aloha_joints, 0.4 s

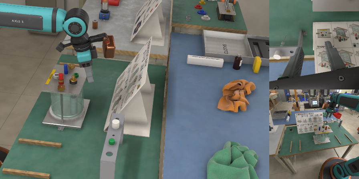R joints 13 -14 106 2 75 -7, 550 -109 1033, 23 -2 -97, 12 99 0, 43. Camera 334 -1427 1841, 24 80 -54, 97 -24 7
[0.233, -0.245, 1.854, 0.032, 1.302, -0.120, 0.39]

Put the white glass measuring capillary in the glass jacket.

[0.383, -0.120, 1.792, 0.013, 1.250, -0.062, 0.39]
